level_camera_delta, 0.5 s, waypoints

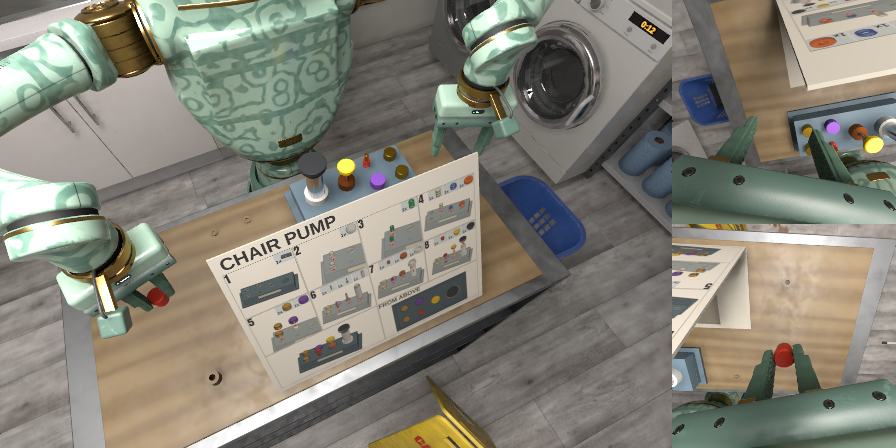R -273 503 168, 0 100 -1, -77 -1 -64, 24. L 199 515 436, 0 100 -2, -100 0 0, 65. Base. Camera 729, -3 87 49, 100 3 0

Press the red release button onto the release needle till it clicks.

R550502604502457500490 L559471473502542499500 B500500500
